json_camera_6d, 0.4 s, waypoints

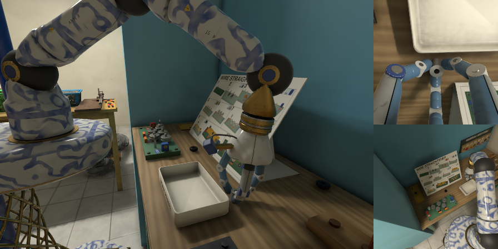R 110 150 391, -13 94 31, 19 -29 94, 17, tips 0 -15 146, 15 9 146, -14 8 146. Base. Camera 280, 1 -96 -29
{"arm": {"position": [0.110, 0.150, 0.391], "rotation": [-0.972, -0.187, 0.142, 0.192, -0.286, 0.939], "gripper": 0.017, "thumb": [0.000, -0.015, 0.146], "index": [0.015, 0.009, 0.146], "middle": [-0.014, 0.008, 0.146]}, "base": [0.000, 0.000, 0.000]}

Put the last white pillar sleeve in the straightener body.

{"arm": {"position": [0.112, 0.108, 0.382], "rotation": [-0.970, -0.189, 0.155, 0.204, -0.280, 0.938], "gripper": 0.002, "thumb": [0.000, -0.008, 0.143], "index": [0.008, 0.005, 0.142], "middle": [-0.005, 0.003, 0.141]}, "base": [0.000, 0.001, 0.000]}
